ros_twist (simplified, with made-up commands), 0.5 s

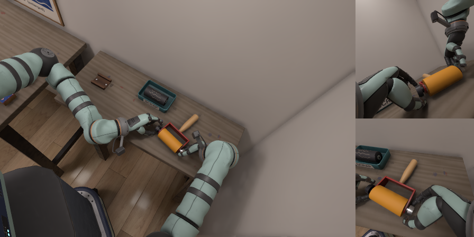R 587 11 845, -64 29 -71, 77 29 -57, 19, tips 12 17 104, 13 61 105, 6 36 58. L 537 129 844, 64 -29 -71, -76 -29 -57, 19, tips 14 -17 104, 13 -61 105, 6 -37 59. Base. Camera 348 -158 1616, 32 34 -89, 89 -44 15

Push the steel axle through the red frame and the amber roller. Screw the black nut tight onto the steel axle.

right_twist: {linear: {x: -0.002, y: -0.004, z: 0.009}, angular: {x: 0.16, y: -0.46, z: 0.00}}
right_gripper: {position: 0.022}
right_thumb: {thumb_x: 0.000, thumb_y: 0.000, thumb_z: 0.000}
right_index: {index_x: 0.000, index_y: 0.002, index_z: 0.000}
right_middle: {middle_x: 0.000, middle_y: 0.000, middle_z: 0.004}
left_twist: {linear: {x: -0.001, y: 0.002, z: 0.013}, angular: {x: -0.15, y: 0.46, z: 0.02}}
left_gripper: {position: 0.024}
left_thumb: {thumb_x: -0.003, thumb_y: 0.003, thumb_z: 0.002}
left_index: {index_x: 0.000, index_y: 0.000, index_z: 0.000}
left_middle: {middle_x: 0.000, middle_y: 0.000, middle_z: 0.005}
cmd_vel: {linear: {x: 0.000, y: 0.000}, angular: {z: 0.000}}
